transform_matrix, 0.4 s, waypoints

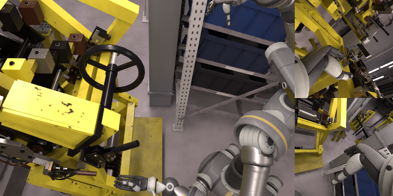R 431 30 1608, 0 0 -100, 100 0 0, 81, tips 13 -10 103, 18 89 104, 3 90 105, -11 90 102, -24 88 86. L 324 661 1199, 59 59 56, -49 -29 82, 48, tips 12 -9 105, 17 -69 105, 3 -70 105, -11 -70 102, -23 -72 92. Camera 8 786 2166, 46 -41 -79, -68 -73 -1
right matrix: 0.000 1.000 0.000 0.431 1.000 0.000 0.001 0.030 0.001 0.000 -1.000 1.608; gripper: 0.081; thumb: 0.013 -0.010 0.103; index: 0.018 0.089 0.104; middle: 0.003 0.090 0.105; ring: -0.011 0.090 0.102; little: -0.024 0.088 0.086
left matrix: -0.647 -0.488 0.586 0.324 0.753 -0.292 0.590 0.661 -0.117 0.823 0.556 1.199; gripper: 0.048; thumb: 0.012 -0.009 0.105; index: 0.017 -0.069 0.105; middle: 0.003 -0.070 0.105; ring: -0.011 -0.070 0.102; little: -0.023 -0.072 0.092

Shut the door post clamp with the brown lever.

left matrix: -0.647 -0.490 0.584 0.320 0.754 -0.293 0.588 0.657 -0.117 0.821 0.559 1.197; middle: 0.004 -0.070 0.105; ring: -0.010 -0.070 0.102
